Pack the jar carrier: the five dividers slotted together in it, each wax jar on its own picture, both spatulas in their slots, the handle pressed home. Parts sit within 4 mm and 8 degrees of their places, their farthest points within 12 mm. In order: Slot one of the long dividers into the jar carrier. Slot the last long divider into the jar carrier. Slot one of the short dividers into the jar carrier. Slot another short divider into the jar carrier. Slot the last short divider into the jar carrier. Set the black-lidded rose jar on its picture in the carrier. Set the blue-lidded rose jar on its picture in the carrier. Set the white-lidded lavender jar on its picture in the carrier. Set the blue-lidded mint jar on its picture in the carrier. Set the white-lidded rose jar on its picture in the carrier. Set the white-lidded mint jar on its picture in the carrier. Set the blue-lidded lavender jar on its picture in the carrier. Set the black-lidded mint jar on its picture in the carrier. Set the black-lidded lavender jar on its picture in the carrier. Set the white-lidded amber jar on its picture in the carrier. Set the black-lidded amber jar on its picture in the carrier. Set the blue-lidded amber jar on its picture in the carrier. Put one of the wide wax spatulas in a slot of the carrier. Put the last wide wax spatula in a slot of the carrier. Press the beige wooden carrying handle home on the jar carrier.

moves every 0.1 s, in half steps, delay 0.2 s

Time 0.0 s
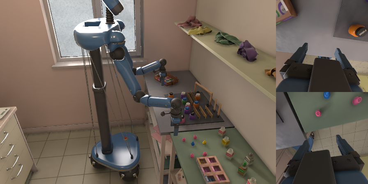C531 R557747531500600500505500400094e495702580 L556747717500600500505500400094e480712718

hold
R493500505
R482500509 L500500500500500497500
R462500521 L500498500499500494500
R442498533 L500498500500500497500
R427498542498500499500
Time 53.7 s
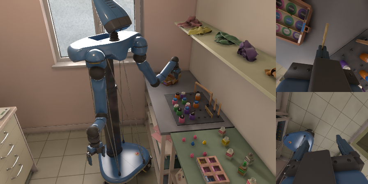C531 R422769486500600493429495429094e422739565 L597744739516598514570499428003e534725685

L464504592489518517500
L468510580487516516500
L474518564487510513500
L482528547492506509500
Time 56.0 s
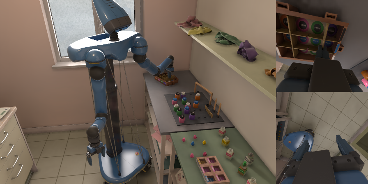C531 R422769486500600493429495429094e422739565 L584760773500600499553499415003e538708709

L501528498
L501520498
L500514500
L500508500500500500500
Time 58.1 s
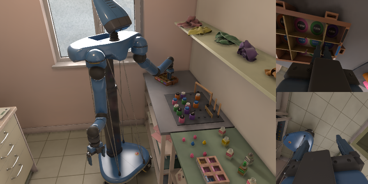C531 R422769486500600493429495429094e422739565 L584761773500600500553500415015e537709708

L531466427500490500500
L539478411503484497500
L543488403505480494500
L544496399506478492500
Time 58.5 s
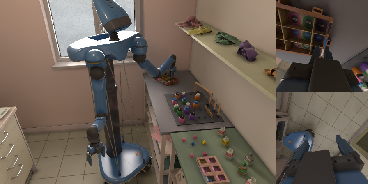C531 R422769487500600493429495429094e422739565 L589752760501600501558500418020e539713703

L544498399506478489500
L544500402504480488500
L544500402502480488500
L544500399498478490500
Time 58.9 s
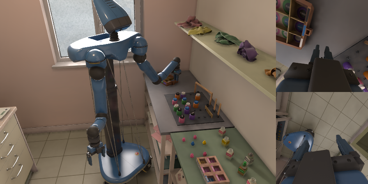C531 R422769486500600493429495429094e422739565 L599751738507600507571499429020e538722688

L544500399496478492500
L544500399495478493500
L542502398494478495500
L542500398493480496500
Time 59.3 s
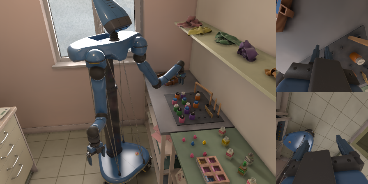C531 R422769486500600493429495429094e422739565 L609751716513599508581494442020e538727677

L542500398493480496500
L542500398491478498500
L541500399492478501500
L541498399493480502500
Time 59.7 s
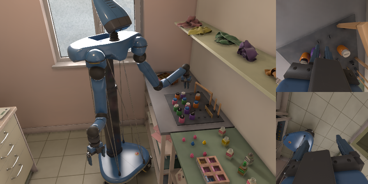C531 R422769486500600493429495429094e422739565 L618751693514599505589489456020e540727668

L542498398492480504500
L539500398492478506500
L539500398494478508500
L539500398496478512500
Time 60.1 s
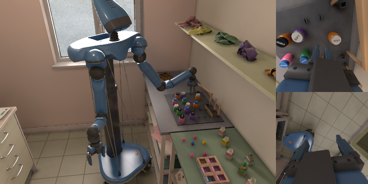C531 R422769486500600493429495429094e422739565 L627751670511599502595490472020e547725661

L538498399497478513500
L538498399497478510500
L540500401498478506500
L541500399500480503500
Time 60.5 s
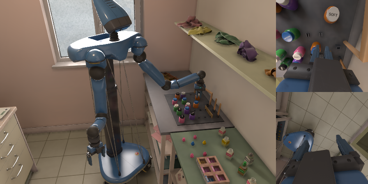C531 R422769486500600493429495429094e422739565 L636751648502600500599498489020e557718652

L540500401500480500500
L536504411498482499500
L531510424498488499500
L525516441500494497500
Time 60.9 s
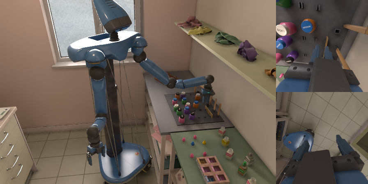C531 R422769486500600493429495429094e422739565 L645752626499600500600501505020e566707641

L520520457
L512520476498498499500
L504518488
L503512497
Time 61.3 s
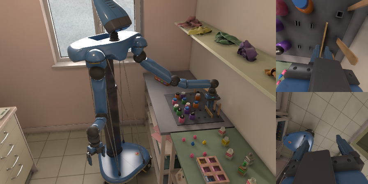C531 R422769486500600493429495429094e422739565 L650756614500600500600500509020e572698634

L500504500
hold
hold
hold
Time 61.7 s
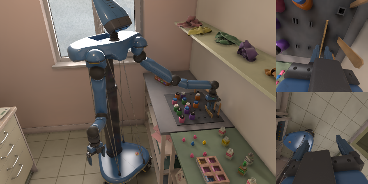C531 R422769486500600493429495429094e422739565 L650758613500600500600500510020e573697633

L501510506
L500522510
L500532510500502500500
L502536507
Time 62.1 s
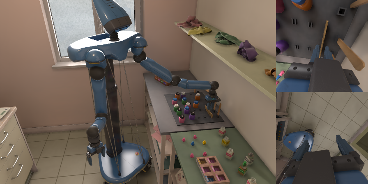C531 R422769486500600493429495429094e422739565 L650759613500600500600500510020e572697633

L502528504
L500518500
L498508499
hold
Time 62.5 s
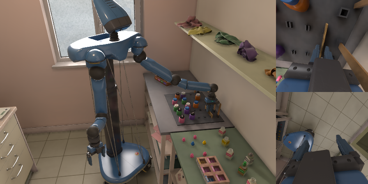C531 R422769486500600493429495429094e422739565 L650766615500600500600500509020e573696634

L500500500500500500480
hold
hold
hold
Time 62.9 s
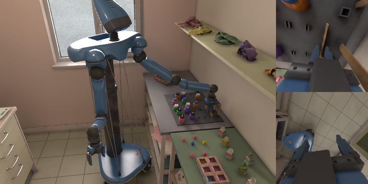C531 R422769486500600493429495429094e422739565 L650767615500600500600500509020e573696634

hold
hold
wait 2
L500488500
L499474502
